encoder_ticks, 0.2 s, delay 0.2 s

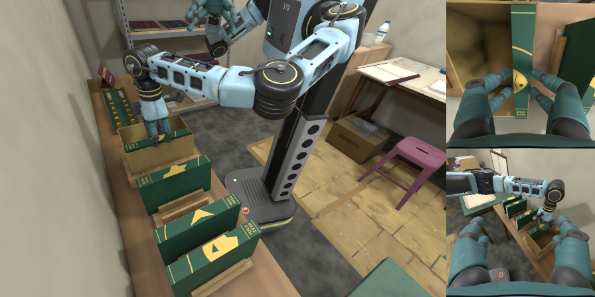R joints 42 18 -30 139 62 -84 98, 363 55 422, 27 86 -43, 95 -30 1, 112, tips 19 -66 131, 19 66 131, -19 66 131, -19 -66 131. L joints 69 37 -71 78 72 -93 -35, 553 218 155, 0 1 -100, -30 96 1, 28, tips 19 23 130, 19 -22 131, -19 -22 131, -19 23 131. Torso joints 780. Base. Camera 498 721 556, -21 -71 -68, -97 23 6
2521,2247,1707,3626,2758,1097,3160,112,19,-66,131,19,66,131,-19,66,131,-19,-66,131,2839,2470,1236,2935,2871,995,1650,28,19,23,130,19,-22,131,-19,-22,131,-19,23,131,780,0,0,2048

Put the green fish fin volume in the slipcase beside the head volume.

2523,2246,1707,3625,2758,1096,3161,112,19,-66,131,19,66,131,-19,66,131,-19,-66,131,2875,2494,1250,2964,2899,949,1653,47,19,31,131,19,-32,131,-19,-31,131,-19,31,131,779,0,0,2048
